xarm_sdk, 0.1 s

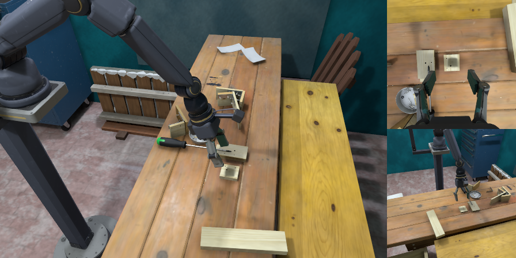R 650 32 83, 37 0 -93, -1 -100 0, 70. Camera 732 -516 668, -21 72 -66, 97 24 -5
arm.set_servo_cartesian([650.4, 32.2, 83.2, -179.9, -21.8, -0.8])
arm.set_gripper_position(615)

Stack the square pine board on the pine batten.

arm.set_servo_cartesian([652.4, 31.6, 79.2, -179.9, -21.8, -0.8])
